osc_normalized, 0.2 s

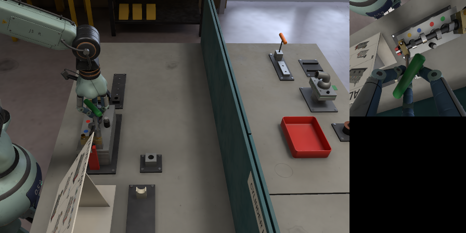R 310 47 253, -4 1 -100, 83 56 -3, 4, tips 0 -12 146, 9 6 146, -6 4 146. Base. Camera 497 -758 977, 6 73 -68, 100 -6 3

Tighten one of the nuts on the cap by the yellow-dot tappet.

[-0.007, -0.001, -0.004, -0.005, -0.003, -0.710, 1.00, 0.000, 0.000, 0.000, 0.000, 0.000, 0.000, 0.000, 0.000, 0.000, 0.000, 0.000, 0.000]
